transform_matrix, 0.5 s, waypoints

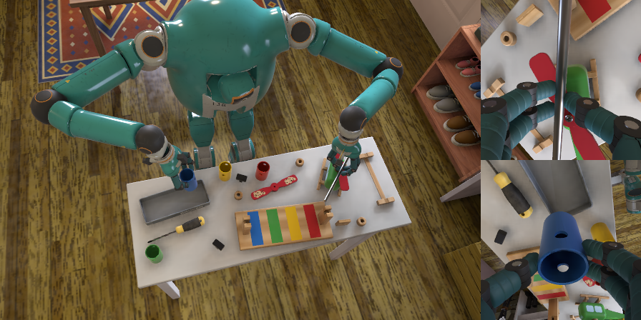R 394 -199 216, 8 30 -95, -96 27 1, 36, tips 0 -26 145, 12 27 146, -12 27 146. L 453 305 170, 23 9 -97, -67 -71 -22, 5, tips 0 10 145, 12 -11 146, -12 -11 146. Base. Camera 853 -198 1238, -42 15 -90, 23 97 6
right matrix: -0.259 -0.963 0.079 0.394 -0.914 0.271 0.303 -0.199 -0.313 0.006 -0.950 0.216; gripper: 0.036; thumb: 0.000 -0.026 0.145; index: 0.012 0.027 0.146; middle: -0.012 0.027 0.146
left matrix: 0.704 -0.671 0.232 0.453 -0.702 -0.707 0.086 0.305 0.106 -0.223 -0.969 0.170; gripper: 0.005; thumb: 0.000 0.010 0.145; index: 0.012 -0.011 0.146; middle: -0.012 -0.011 0.146
base: 0.000 0.000 0.000

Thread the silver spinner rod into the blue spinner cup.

right matrix: -0.259 -0.962 0.081 0.395 -0.913 0.271 0.304 -0.199 -0.315 0.005 -0.949 0.216; gripper: 0.021; thumb: 0.000 0.007 0.129; index: 0.012 -0.001 0.135; middle: -0.012 -0.001 0.135
left matrix: 0.337 -0.874 0.351 0.452 -0.934 -0.356 0.011 0.177 0.115 -0.332 -0.936 0.194; gripper: 0.000; thumb: 0.000 0.000 0.140; index: 0.012 -0.004 0.143; middle: -0.012 -0.004 0.143
